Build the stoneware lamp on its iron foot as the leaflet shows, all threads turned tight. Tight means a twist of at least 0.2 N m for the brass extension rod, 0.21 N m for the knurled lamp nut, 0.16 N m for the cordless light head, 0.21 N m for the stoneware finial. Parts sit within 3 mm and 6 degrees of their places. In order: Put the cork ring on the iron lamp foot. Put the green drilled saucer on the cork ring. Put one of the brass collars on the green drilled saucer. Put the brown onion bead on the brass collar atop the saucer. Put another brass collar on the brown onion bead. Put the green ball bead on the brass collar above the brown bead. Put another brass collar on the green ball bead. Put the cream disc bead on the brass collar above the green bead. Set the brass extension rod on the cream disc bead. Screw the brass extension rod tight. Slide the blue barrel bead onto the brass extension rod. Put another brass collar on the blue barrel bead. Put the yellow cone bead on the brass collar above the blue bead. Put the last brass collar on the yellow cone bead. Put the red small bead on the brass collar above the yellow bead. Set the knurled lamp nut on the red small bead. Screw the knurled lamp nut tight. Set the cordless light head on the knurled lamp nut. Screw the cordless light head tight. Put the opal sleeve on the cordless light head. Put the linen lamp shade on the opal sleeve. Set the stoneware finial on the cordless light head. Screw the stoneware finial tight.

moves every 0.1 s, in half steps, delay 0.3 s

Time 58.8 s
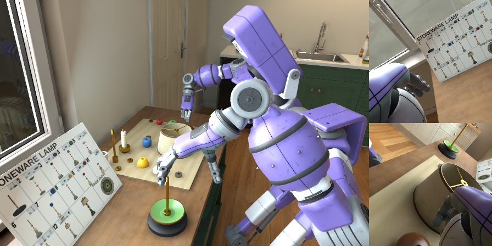C527 R514661580500600500482500402021t517522608i516573611m506544574r490540566e577587578 L509593366500600500600500491096t515512623i521394624m504394625r487393622e579597335

Rt499485499i501509499
Rt499494498i500504499
hold
Ri500501500
hold
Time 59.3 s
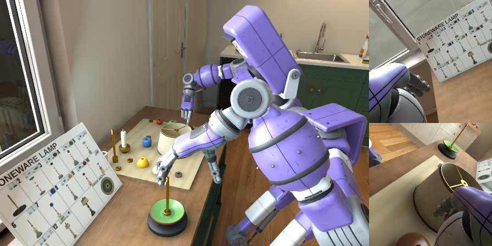C527 R514661580500600500482500402070t517489624i515604624m506544574r490540566e577587578 L509593366500600500600500491096t515512623i521394624m504394625r487393622e579597335

hold
hold
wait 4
R498510499t500508502i500498501
R497522501t500510502i500495501
R497528501
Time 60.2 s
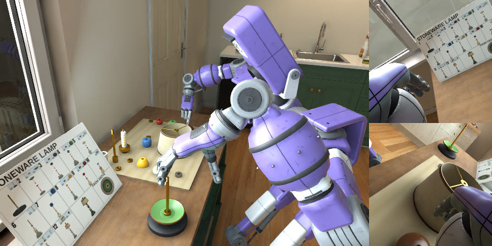C527 R514661580500600500482500402071t515488623i515604624m506544574r490540566e577587578 L509593366500600500600500491096t515512623i521394624m504394625r487393622e579597335

R500530500i500494500
R500532500t500503501i500496501r500500499
R499534502t500501500i500498500
R500534500t500502500i500497500
R500528500t500506501i500493501m500500497r500501498
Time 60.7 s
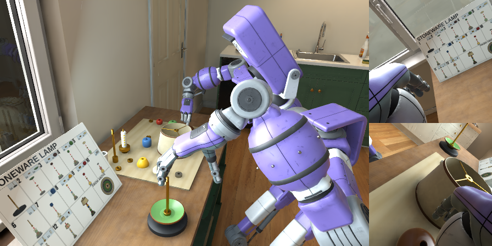C527 R514666580500600500482500402058t515498625i515598625m506544574r490540566e575589578 L509593366500600500600500491096t515512623i521394624m504394625r487393622e579597335

R500516500t500499500i500501500m500500501r500500501
Rt500498499m500500501r500500501
hold
hold
Rt500502500i500499500
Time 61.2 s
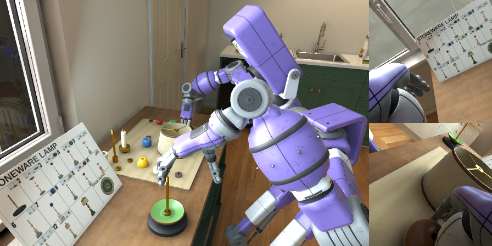C527 R514674580500600500482500402051t515502626i515592626m506544573r490540565e572591578 L509593366500600500600500491096t515512623i521394624m504394625r487393622e579597335

Rt500506500i500496500
hold
Rt500505500i500497500
Rt500505500i500497500
Rt500505500i500497500
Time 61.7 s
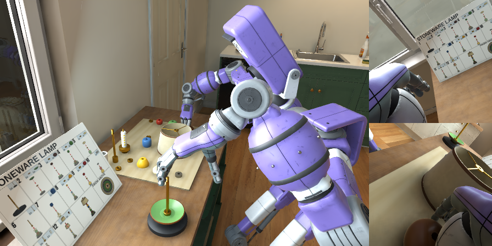C527 R514674580500600500482500402051t515503624i515592626m506544574r490540566e572591578 L509593366500600500600500491096t515512623i521394624m504394625r487393622e579597335

Rt499500500i500497500
Rt500499500i500497500
Ri500496500
hold
Rt500505500i500498500
Rt500511500i500493500m500500497r500500498
Rt500516500i500487500r500500497
Rm500500497r500500497
Rt501516499i501485499m500500497r500500497
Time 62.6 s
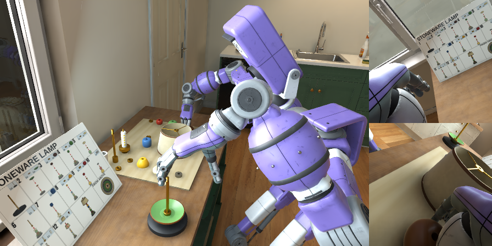C527 R514674580500600500482500402045t515505624i515587626m506544574r490540566e572591578 L509593366500600500600500491096t515512623i521394624m504394625r487393622e579597335

Rm500500497r500500497
Rm500500497r500500497
Ri501486499m500500497r500501497
hold
R500494500m500500497r500501497
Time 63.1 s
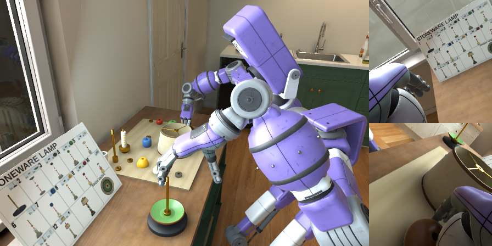C527 R514674580500600500482500402043t515507624i515586626m506544569r490540561e572591578 L509593366500600500600500491096t515512623i521394624m504394625r487393622e579597335

R500468500
R501436498t500515499m500500497r500501498
R500408496
R499398490
R494396474500498500500m500501499r500501500
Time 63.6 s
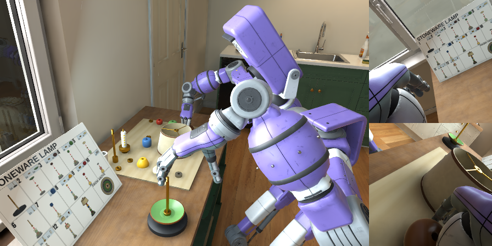C527 R514671580500600500482500402042t515507624i515586625m506544565r490542557e573590578 L509593366500600500600500491096t515512623i521394624m504394625r487393622e579597335

R492406457
R488422439
R485434421
R482456410498498499500
R478472403
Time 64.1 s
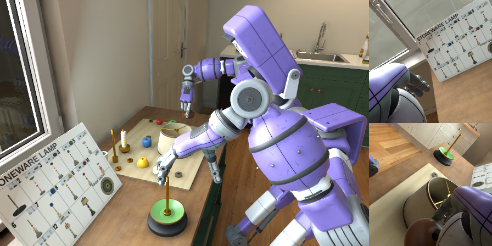C527 R513645574500600501483501401043t515507624i515586625m506545563r490543556e581583577 L509593366500600500600500491096t515512623i521394624m504394625r487393622e579597335

R479484399
R479490397499498502500
R479492397
R478492396497498501500
R479492399
